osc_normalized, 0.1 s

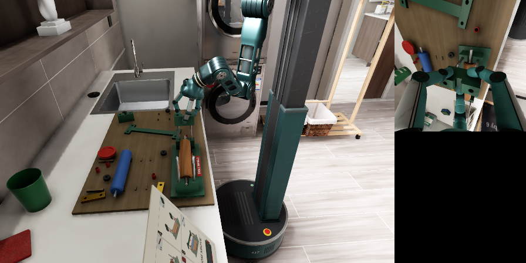R 385 196 178, 32 15 -93, -85 48 -22, 32, tips 0 -25 152, 22 12 151, -20 12 154. Base. Camera 364 1038 672, -3 -83 -56, -100 5 -2

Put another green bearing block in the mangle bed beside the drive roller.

[0.000, 0.000, 0.000, 0.000, 0.000, 0.000, 0.77, 0.000, 0.000, 0.000, 0.000, 0.000, 0.000, 0.000, 0.000, 0.000, 0.000, 0.000, 0.000]
